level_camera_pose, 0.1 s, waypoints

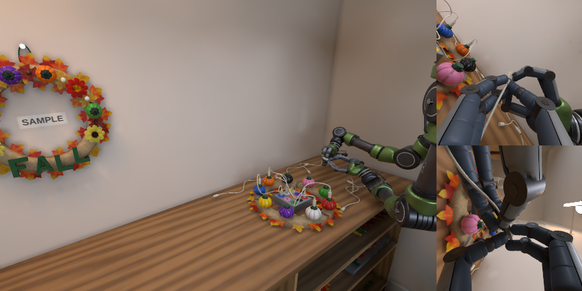R 549 459 1130, -67 4 -74, 7 -99 -11, 0, tips 0 -10 129, 12 10 131, -12 1 127. L 580 471 1118, -86 -13 50, 43 -70 57, 0, tips 0 4 145, 12 -10 147, -12 -2 145. Base. Camera 630, -1 31 95, 100 3 0
R637615533433504426507401489000t500500500i500500500m500500500 L645618530414487550543430557000t500500500i500500500m500500500 B500500500

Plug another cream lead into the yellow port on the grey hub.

Rt500509494i500487492m500499499 L645618529414487550544431557003t500509500i500497499m500489501 B500500499
